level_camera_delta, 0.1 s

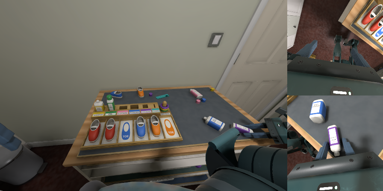R 528 433 291, -58 70 42, 58 0 82, 46. L -342 210 83, 0 100 0, 90 0 43, 110. Base. Camera 462, 0 59 81, 100 0 0

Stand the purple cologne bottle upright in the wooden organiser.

R501500500500500500493 B500500500
